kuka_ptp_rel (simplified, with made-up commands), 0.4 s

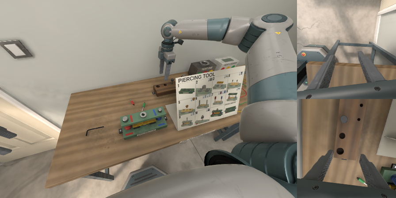R joints 109 44 -108 94 -76 84 -43, 638 -286 1013, -1 0 -100, -100 0 1, 70. L joints -29 98 32 124 97 -88 -40, 422 481 990, 0 0 -100, 98 21 0, 60. Torso joints 686. Base. Head -17 48. Camera 130 -22 1409, 63 -20 -75, -30 -96 0

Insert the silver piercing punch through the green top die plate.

R: PTP_REL {A1 -0.88, A2 3.70, A3 -0.49, A4 -5.37, A5 -1.00, A6 0.76, A7 -8.75}
L: PTP_REL {A1 -0.11, A2 -0.02, A3 -0.06, A4 -0.02, A5 -0.10, A6 0.13, A7 -0.03}
SET_torso({t1 0.9})
